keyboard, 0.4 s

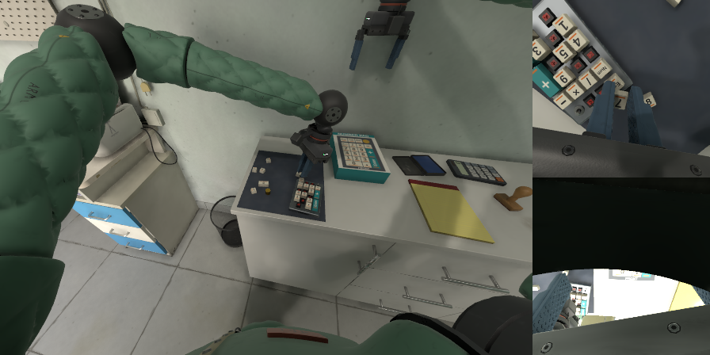R 326 139 637, 0 100 0, 99 0 11, 110. L 119 398 432, -20 98 -7, -35 0 94, 15. Camera 465, 0 70 71, 100 0 0

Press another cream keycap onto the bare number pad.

L> a11 f1 s39 q37 x5
